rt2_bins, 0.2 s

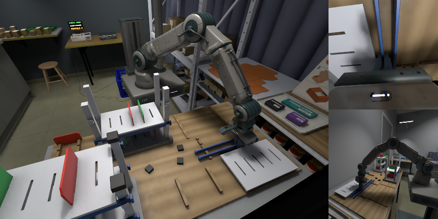R 634 216 851, 2 18 -98, -99 11 0, 5. Base. Camera 881 -273 1420, -70 33 -63, 44 90 -1

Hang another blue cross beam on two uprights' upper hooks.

0 128 128 140 128 128 128 255 128 128 128
